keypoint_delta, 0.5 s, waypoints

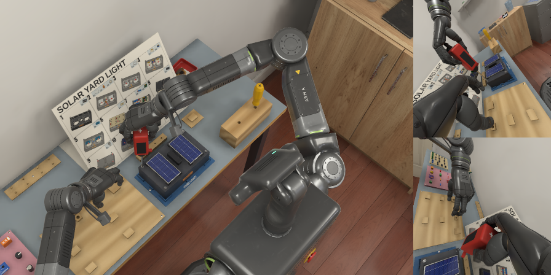R -106 1283 739, -4 100 -2, -99 -4 -12, 35, tips 14 19 125, 23 69 125, 4 70 125, -10 44 56, -22 42 50. L -188 1361 601, 7 99 12, -51 14 -85, 64, tips 15 -8 124, 24 -86 125, 6 -86 125, -10 -40 66, -22 -39 60. Base. Camera 2347, 6 86 50, 100 -6 0

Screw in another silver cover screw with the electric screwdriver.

R500507501487498497516500501t506549480i498476491m501477490r500500500l501498502 L499500501501500499501501499t500500500i500500500m500500500r500500500l500500500 B500500501
